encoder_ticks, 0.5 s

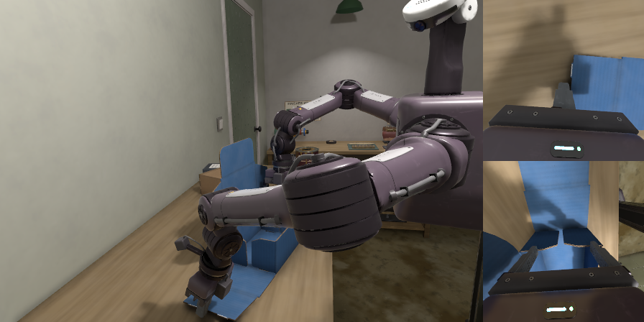R joints 110 34 -115 101 -67 16 69, 484 -118 113, 0 11 -99, -100 2 1, 105. L joints 95 71 -114 106 -54 -14 -60, 508 347 25, 34 -1 -94, -3 -100 0, 0. Torso joints 940. Base. Camera 117 844 519, 46 -86 -23, -89 -46 -5
3303,2434,739,3202,1282,2236,2829,105,3129,2853,754,3250,1434,1889,1360,0,940,0,0,2048

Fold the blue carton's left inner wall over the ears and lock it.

3295,2432,733,3201,1287,2228,2829,105,3148,2868,751,3250,1452,1958,1367,0,938,0,0,2048
